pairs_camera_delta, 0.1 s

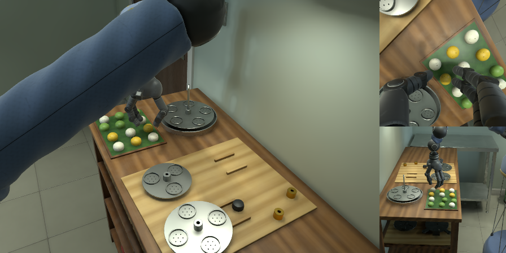R -153 -22 1129, -4 82 57, -97 -16 16, 44, tips 0 -34 176, 15 32 178, -15 32 178. Base. Camera 710, 3 -82 -57

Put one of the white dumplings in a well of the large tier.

position x=-44 y=+20 z=-28 rotation rx=-0.1 ry=+0.0 rz=+0.0 grip=-1 thumb thumb_x=+0 thumb_y=+0 thumb_z=+0 index index_x=+0 index_y=+0 index_z=+0 middle middle_x=+0 middle_y=+0 middle_z=+0 | base forward=+0 left=+0 turn_left=+0.0
